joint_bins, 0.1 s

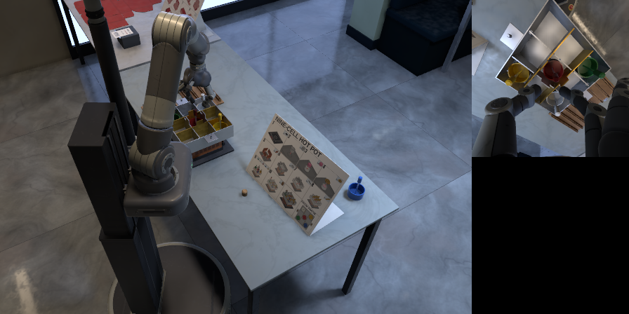R joints -60 23 20 110 -21 55 -91, 161 492 1059, -4 2 -100, -93 35 5, 33, tips 0 -29 176, 30 122 160, 0 27 178, -30 124 157. Torso joints 843. Base. Camera 334 -921 2199, -1 69 -73, 100 1 0

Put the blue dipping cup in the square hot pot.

135 132 125 122 128 128 126 56 128 128 128 128 128 128 128 128 128 128 128 128 128 128 128 128
